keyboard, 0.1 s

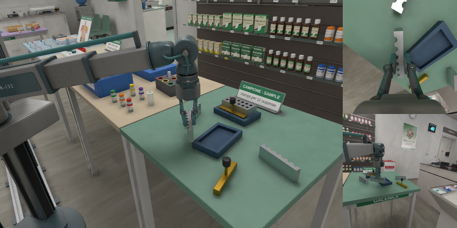R 29 396 681, 0 100 0, 100 0 2, 16. Base. Camera 1340, -3 48 88, 100 7 0

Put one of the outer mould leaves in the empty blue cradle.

> d10 s3 e4 x15
